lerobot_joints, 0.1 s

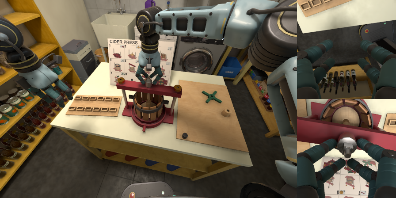R joints 120 10 -119 70 -53 80 145, 528 -34 1088, 0 2 -100, 9 100 2, 32, tips 19 -23 130, 19 25 132, -19 9 126, -19 -9 126. L joints 103 69 -85 112 -79 105 -70, 422 300 1105, 0 0 -100, -40 -91 0, 43, tips 19 30 131, 19 -30 131, -19 -29 131, -19 29 131. Torso joints 726. Base. Head -4 50. Camera 131 -4 1422, 64 -5 -77, -7 -100 0
{"right_j1.pos": 120.4, "right_j2.pos": 9.6, "right_j3.pos": -118.9, "right_j4.pos": 70.5, "right_j5.pos": -53.0, "right_j6.pos": 80.2, "right_j7.pos": 145.2, "right_grip.pos": 29, "right_thumb_x.pos": 18.9, "right_thumb_y.pos": -23.5, "right_thumb_z.pos": 130.5, "right_index_x.pos": 18.6, "right_index_y.pos": 24.7, "right_index_z.pos": 131.6, "right_middle_x.pos": -18.6, "right_middle_y.pos": 8.6, "right_middle_z.pos": 126.0, "right_ring_x.pos": -18.6, "right_ring_y.pos": -9.3, "right_ring_z.pos": 126.2, "left_j1.pos": 103.5, "left_j2.pos": 69.4, "left_j3.pos": -85.0, "left_j4.pos": 111.7, "left_j5.pos": -78.6, "left_j6.pos": 104.5, "left_j7.pos": -69.9, "left_grip.pos": 39, "left_thumb_x.pos": 18.8, "left_thumb_y.pos": 29.7, "left_thumb_z.pos": 130.8, "left_index_x.pos": 18.6, "left_index_y.pos": -29.8, "left_index_z.pos": 131.2, "left_middle_x.pos": -18.6, "left_middle_y.pos": -29.3, "left_middle_z.pos": 131.0, "left_ring_x.pos": -18.6, "left_ring_y.pos": 29.0, "left_ring_z.pos": 130.7, "t1.pos": 725.7, "forward.pos": 0.0, "left.pos": 0.0, "turn_left.pos": 0.0, "pan.pos": -4.0, "tilt.pos": 49.8}

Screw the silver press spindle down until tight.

{"right_j1.pos": 116.6, "right_j2.pos": 8.8, "right_j3.pos": -113.4, "right_j4.pos": 68.3, "right_j5.pos": -57.6, "right_j6.pos": 83.7, "right_j7.pos": 109.4, "right_grip.pos": 37, "right_thumb_x.pos": 19.0, "right_thumb_y.pos": -28.0, "right_thumb_z.pos": 131.0, "right_index_x.pos": 18.6, "right_index_y.pos": 28.9, "right_index_z.pos": 130.7, "right_middle_x.pos": -18.6, "right_middle_y.pos": 24.7, "right_middle_z.pos": 130.2, "right_ring_x.pos": -18.6, "right_ring_y.pos": -24.8, "right_ring_z.pos": 130.4, "left_j1.pos": 103.5, "left_j2.pos": 69.5, "left_j3.pos": -85.0, "left_j4.pos": 111.9, "left_j5.pos": -78.6, "left_j6.pos": 104.6, "left_j7.pos": -69.9, "left_grip.pos": 39, "left_thumb_x.pos": 18.7, "left_thumb_y.pos": 30.1, "left_thumb_z.pos": 130.8, "left_index_x.pos": 18.6, "left_index_y.pos": -29.9, "left_index_z.pos": 131.1, "left_middle_x.pos": -18.6, "left_middle_y.pos": -29.0, "left_middle_z.pos": 131.0, "left_ring_x.pos": -18.6, "left_ring_y.pos": 28.7, "left_ring_z.pos": 130.7, "t1.pos": 725.7, "forward.pos": 0.0, "left.pos": 0.1, "turn_left.pos": 0.0, "pan.pos": -4.0, "tilt.pos": 49.8}
